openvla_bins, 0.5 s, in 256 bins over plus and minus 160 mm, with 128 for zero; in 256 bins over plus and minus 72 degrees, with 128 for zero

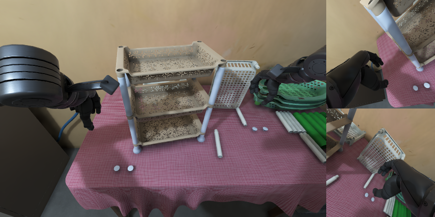R 353 -46 522, 7 68 73, -12 -72 68, 48, tips 15 15 124, 24 78 126, 6 78 125, -10 40 66, -22 39 59. L -203 27 414, -7 73 68, 15 69 -71, 48, tips 15 -16 124, 24 -78 125, 7 -80 125, -9 -40 66, -22 -39 60. Base. Head 0 31. Camera 513, 0 -75 -66

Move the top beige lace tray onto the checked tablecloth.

80 71 73 135 91 83 113 128 129 128 128 126 128 128 127 128 128 128 128 128 128 128 126 49 95 130 156 163 113 128 127 128 128 129 128 128 130 128 128 128 127 128 128 127 128 128 128 128 128
